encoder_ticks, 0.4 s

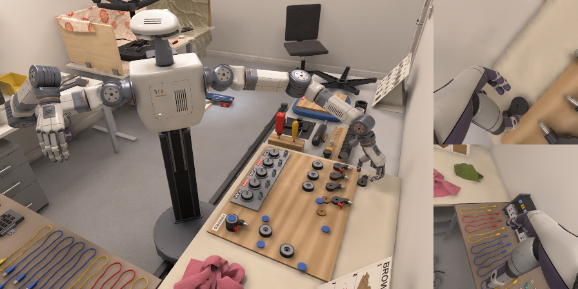R joints 26 86 18 130 91 -98 39, 380 -364 416, 0 0 -100, 100 0 0, 96, tips 15 -12 123, 21 106 124, 4 106 125, -13 107 122, -28 104 102. L joints 37 79 -54 52 93 -45 0, 447 748 63, -15 -9 -98, -85 -50 18, 48, tips 15 -15 124, 24 -78 125, 6 -79 125, -10 -40 66, -21 -39 60. Torso joints 729. Base. Camera 1268 -71 959, -80 17 -58, 25 97 -5
2343,3027,2250,3529,3087,937,2495,96,15,-12,123,21,106,124,4,106,125,-13,107,122,-28,104,102,2469,2947,1435,2642,3107,1536,2052,48,15,-15,124,24,-78,125,6,-79,125,-10,-40,66,-21,-39,60,729,0,0,2048

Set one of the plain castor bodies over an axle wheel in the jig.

2343,3025,2251,3529,3087,935,2495,96,15,-12,123,21,106,124,4,106,125,-13,107,122,-28,104,102,2455,2957,1428,2667,3100,1564,2052,48,15,-15,124,24,-78,125,6,-79,125,-10,-40,66,-21,-39,60,729,0,0,2048
